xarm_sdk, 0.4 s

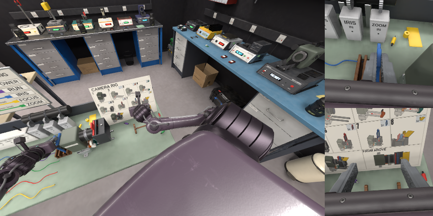R 521 -267 209, 70 -32 -64, -43 -90 -3, 76. L 734 198 142, 74 -35 -57, -43 -90 0, 7. Base. Camera 109 -55 744, 43 -45 -78, -72 -69 0
right.set_servo_cartesian([520.6, -266.7, 208.6, -177.4, -50.4, -27.5])
right.set_gripper_position(586)
left.set_servo_cartesian([733.5, 198.4, 142.1, 180.0, -55.2, -25.3])
left.set_gripper_position(56)
base.move(0.0, 0.0, 0.0)

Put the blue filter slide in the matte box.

right.set_servo_cartesian([520.5, -266.7, 208.7, -177.5, -50.4, -27.5])
left.set_servo_cartesian([733.3, 198.5, 164.9, 179.9, -55.2, -25.3])
left.set_gripper_position(3)
base.move(-0.1, -0.1, 0.0)
